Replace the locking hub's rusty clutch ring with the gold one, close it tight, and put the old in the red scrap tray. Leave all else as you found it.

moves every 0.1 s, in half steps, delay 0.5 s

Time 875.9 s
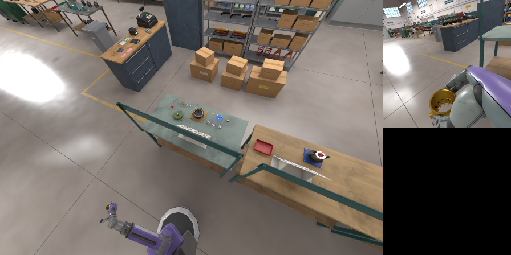C561 R249875220425567501500500600047t515514622i523576623m506576623r493529565l484531557e309856183

R504474502e500476500
R502466501e500468500
R503460499e498464499
R503454499e500456500
R504446500e500450500
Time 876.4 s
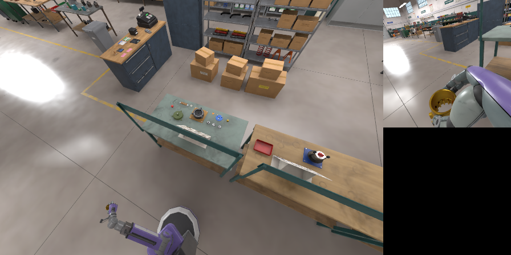C561 R249874220425567501500500600047t515514622i523576623m506576623r493529565l484531557e309856183

R504442502e502444501
R504446502e500448500
R504450500e500452500
R504450500e500452500
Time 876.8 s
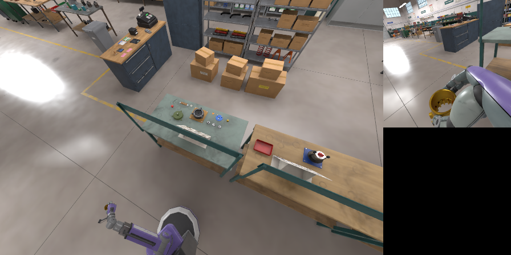C561 R249868220425567501500500600047t515514622i523576623m506576623r493529565l484531557e309850183

R503448499e500450500
R502448501e499450502
R504450502e500452500
R504450500e500454500
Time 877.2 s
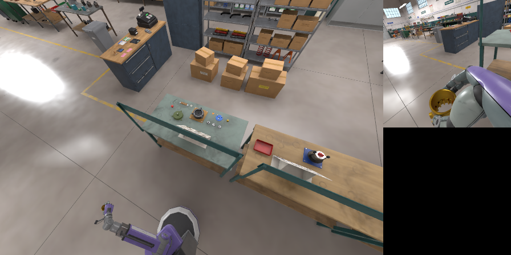C561 R249857220425567501500500600047t515514622i523576623m506576623r493529565l484531557e309839183

R504450500e500454500
R503450499e500452500
R504448502e499452502
R504452500t502531490e500454500
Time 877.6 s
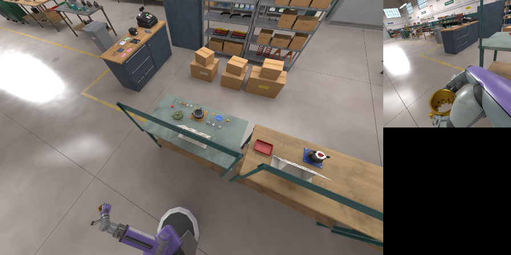C561 R249847220425567501500500600047t515514622i523576623m506576623r493529565l484531557e309829183

R504452500e500454500
R503450499e500452500
R502448501e497452501
R504448502e499452502
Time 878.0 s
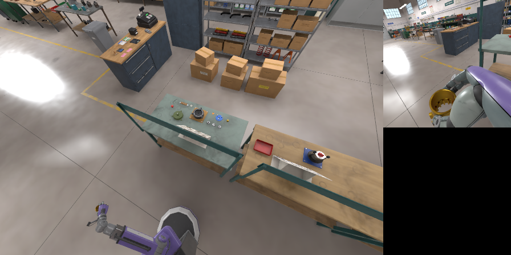C561 R249838220425567501500500600047t515514622i523576623m506576623r493529565l484531557e309819183

R504452500e500454500
R504452500e500454500
R504452500e500454500
R504448502e500450500
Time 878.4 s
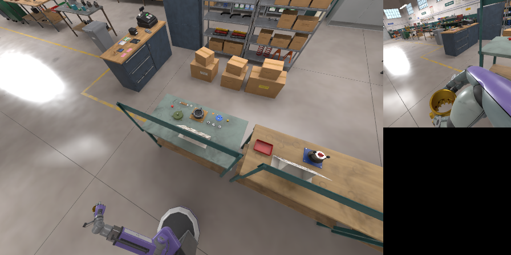C561 R249827220425567501500500600047t514515622i523576623m506577624r493529565l484531557e309809183

R504450502t505530491i499483497m500483495e500452500
R504452500e500454500
R504452500e501454498
R504450500e500452500
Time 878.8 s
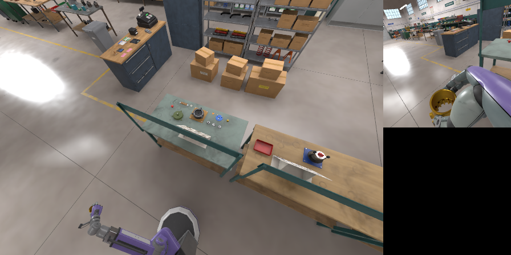C561 R249818220425567501500500600046t514515622i523576623m506577624r493529565l484531557e309799183

R504450500e500452500
R504448500e500450500
R502448501e497452501
R502450501e498452499
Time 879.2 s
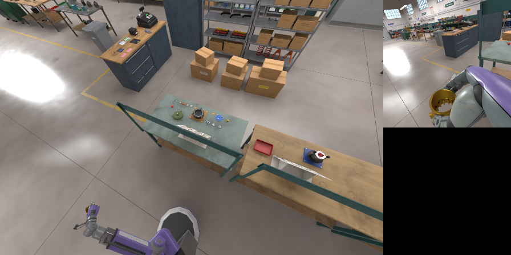C561 R249808220425567501500500600047t514515622i523576623m506577624r493529565l484531557e309790183

R504456500e500458500
R504460500e502462501
R504468500e502468501
R504476500
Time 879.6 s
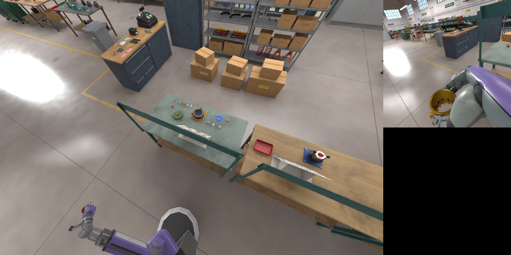C561 R249798220425567501500500600047t515515622i523576623m506577624r493529565l484531557e309780183

R504484500
hold
R504492502
hold
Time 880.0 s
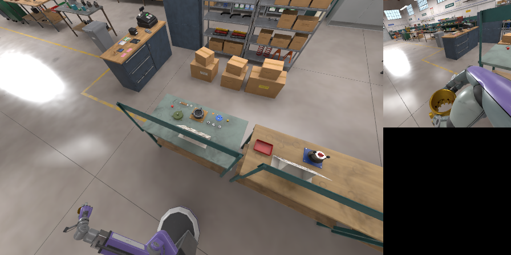C561 R249789220425567501500500600047t515515622i523576623m506577624r493529565l484531557e309771183

hold
hold
B501500500
B504500500
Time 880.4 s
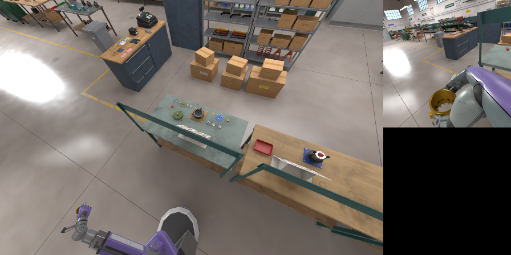C561 R249787220425567501500500600047t515515622i523576623m506577624r493529565l484531557e309768183

B507500500
B511499500
B516499500
B520499500
B524498500
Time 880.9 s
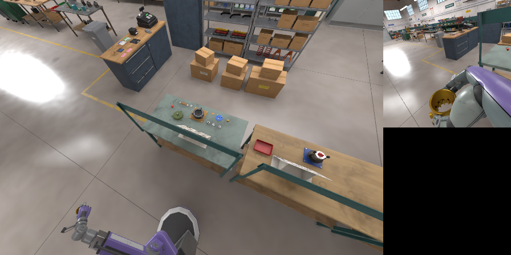C561 R249786220425567501500500600047t515515622i523576623m506577624r493529565l484531557e309768183

B528498499
B531498499
B534498500
B539497500
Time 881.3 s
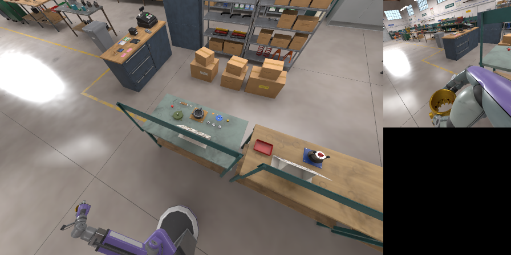C561 R246786224425567501500500600047t515515622i523576623m506577624r493529565l484531557e306768187

B542497499
B545497499
B548497499
B551497499
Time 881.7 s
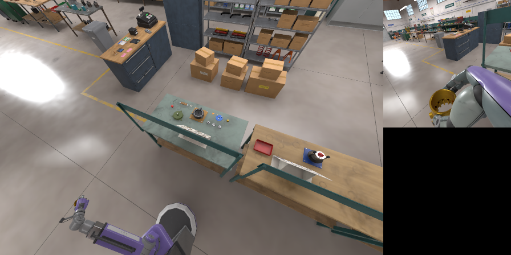C561 R238786234425567501501499600047t515515622i523576623m506577624r493529565l484531557e299768196

B554497499
B556496499
B559496499
R504496502 B561496499
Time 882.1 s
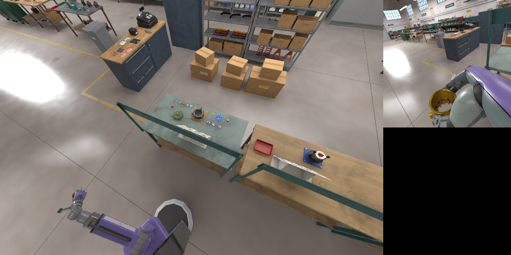C561 R226786249425567501501500600047t515515622i523576623m506577624r493529565l484531557e288768209

B562496499
B564496499
B567496499
B567495499
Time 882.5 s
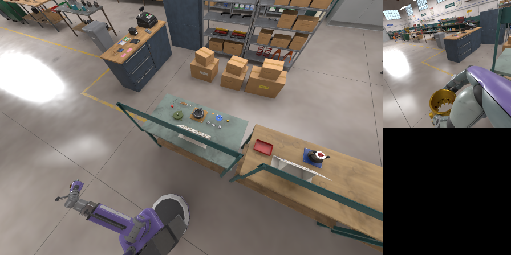C561 R211786267425567501501499600046t515515622i523576623m506577624r493529565l484531557e273768227

B568495499
B569496499
B569496499
B570495499
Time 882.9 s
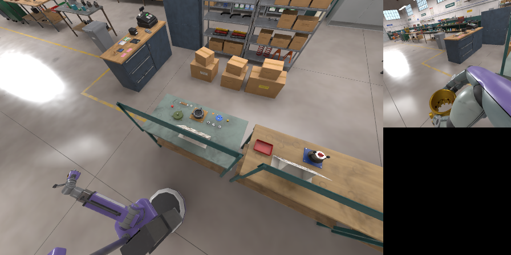C561 R194786289425567501501499600046t515515622i523576623m506577624r493529565l484531557e256768248

B570495498
B569495498
B569496499
B569496499
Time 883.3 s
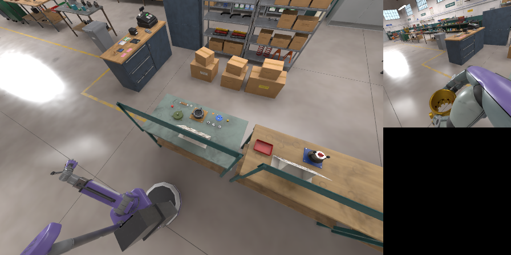C561 R175786313425567502502500600046t515515622i523576623m506577624r493529565l484531557e237768272

B569495499
B567495499
B566496499
B565496499
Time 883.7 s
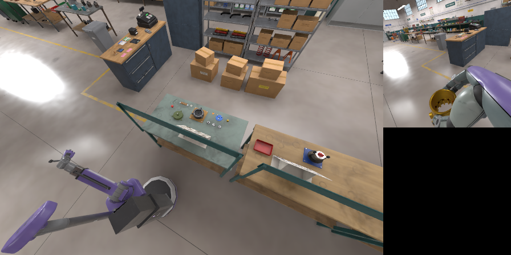C561 R157786337425567502502500600046t515515622i523576623m506577624r493529565l484531557e219768296

B562496499
B560496499
B558496499
B556496499
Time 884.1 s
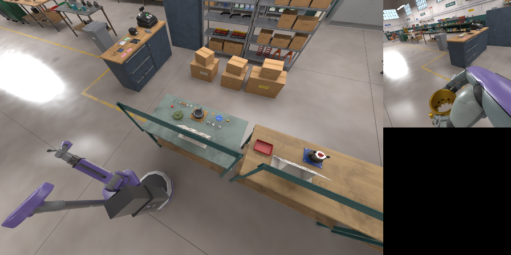C561 R141786357425567502502500600047t515515622i523576623m506577624r493529565l484531557e200768319

B554497499
B551497499
B548497499
B544497499
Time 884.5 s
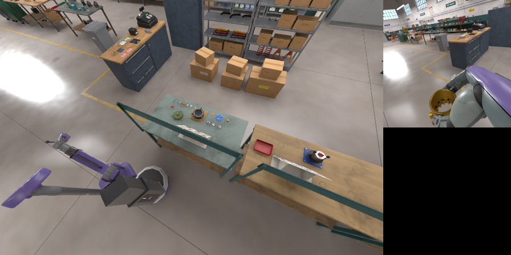C561 R122786381425567502503500600046t515515622i523576623m506577624r493529565l484531557e183768340

B541497500
B538497500
B534498499
B531498499
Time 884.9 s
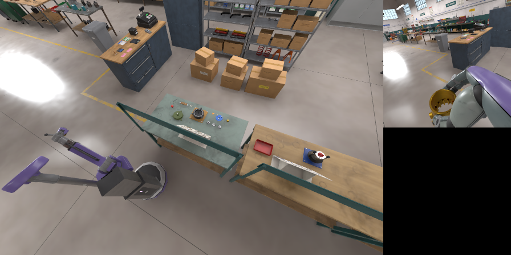C561 R108786400426567502503500600047t515515622i523576623m506577624r493529565l484531557e169768359

B527498500
B523499500
B519499499
B516499499
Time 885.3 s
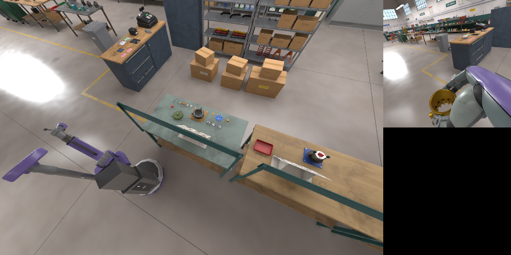C561 R098786414425567503503500600046t515515622i523576623m506577624r493529565l484531557e158768373

B511499500
B507500500
hold
B502500499
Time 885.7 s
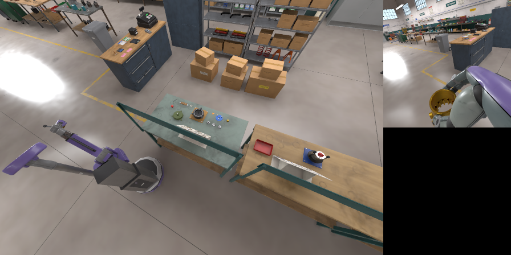C561 R091786423425567503503500600046t515515622i523576623m506577624r493529565l484531557e151768383

B505501496
B509503493
B512504490
B516505486
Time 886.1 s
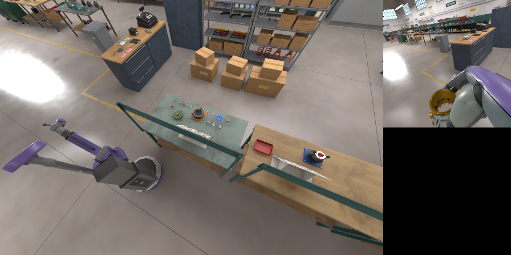C561 R088786426425567503503500600046t515515622i523576623m506577624r493529565l484531557e147768387

B520507483
B524508480
B528508477
B532509474
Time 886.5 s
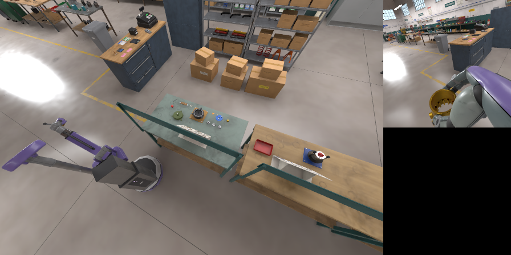C561 R087786430425567504505500600046t515515622i523576623m506577624r493529565l484531557e146768389

B535511472
B538512469
B542512465
B544513463
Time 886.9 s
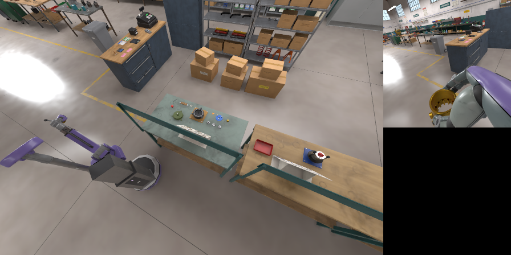C561 R085786440426567507509499600046t515515622i523576623m506577624r493529565l484531557e141768398

B547514461
B551515458
B554516456
B556516454
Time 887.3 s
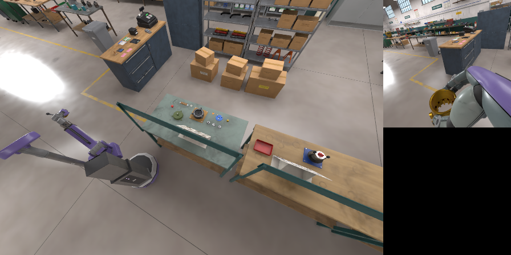C561 R081786464427567515519499598046t515515622i523576623m506577624r493529565l484531557e134768414

B558516453
B561517450
B563518448
B564518448
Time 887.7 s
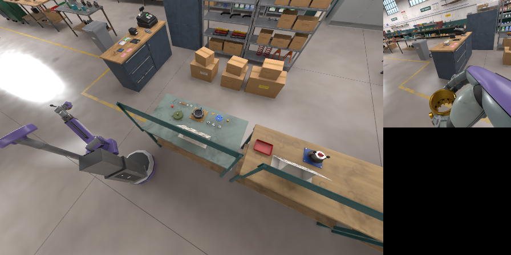C561 R079786494429567523531499595046t515515622i523576623m506577624r493529565l484531557e126768437

B566518446
B567518445
B568519444
B569519443
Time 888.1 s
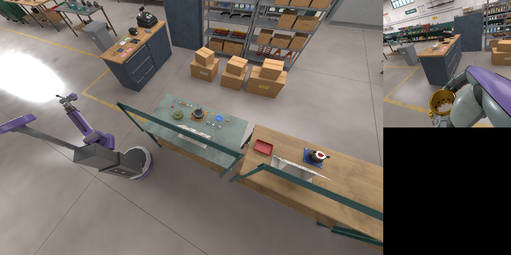C561 R082786531433567533544500590046t515515622i523576623m506577624r493529565l484531557e120768467

B571520442
B571520442
B572520441
B570519442
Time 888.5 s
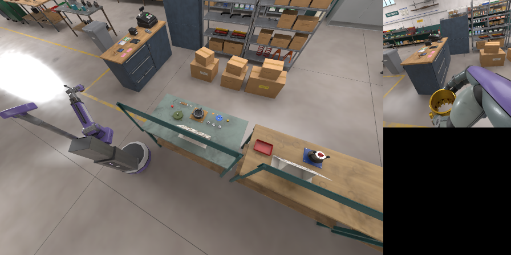C561 R091786571440567544558500581046t515515622i523576623m506577624r493529565l484531557e118768501

B572519441
B570519443
B570520443
B569519443
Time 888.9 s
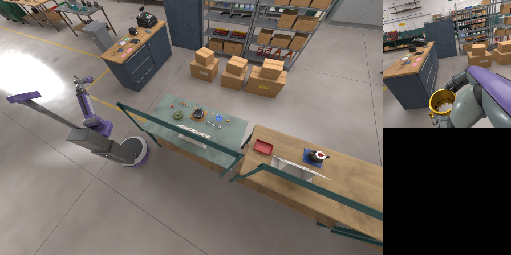C561 R106786606447567553570499571046t515515622i523576623m506577624r493529565l484531557e123768537

B569519443
B568519444
B566518446
B564518448
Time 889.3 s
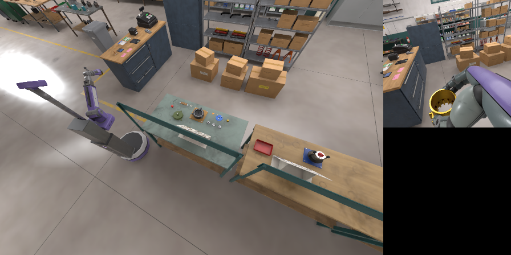C561 R132786647458567562583500556046t515515622i523576623m506577624r493529565l484531557e134768572

B562517449
B560517450
B558517452
B555516455
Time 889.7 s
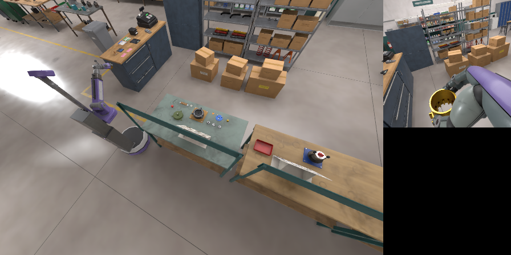C561 R161786678469567568591500542046t515515622i523576623m506577624r493529565l484531557e150768604

B554515456
B551515458
B548514461
B545513463
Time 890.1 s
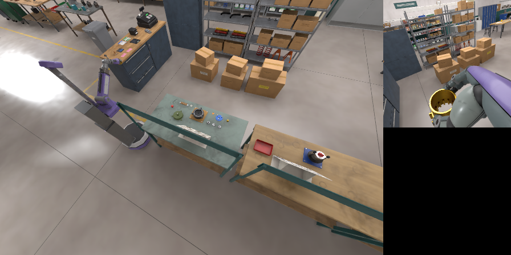C561 R191786701480567572596500527046t515515622i523576623m506577624r493529565l484531557e169768630

B542512466
B538511469
B534511471
B531510474
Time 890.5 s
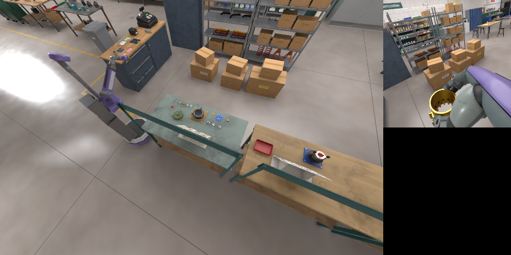C561 R215786716488567574599500516046t515515622i523576623m506577624r493529565l484531557e188768650

B528509477
B524507480
B520506483
B516505487
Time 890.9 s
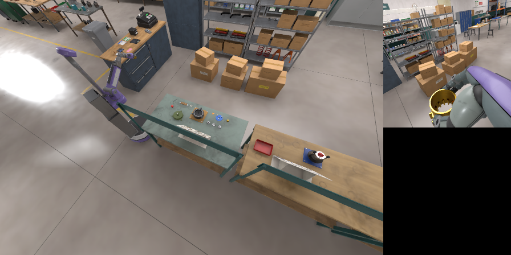C561 R242786727497567575600500505046t515515622i523576623m506577624r493529565l484531557e206768664

B513504490
B509503493
B505502496
hold
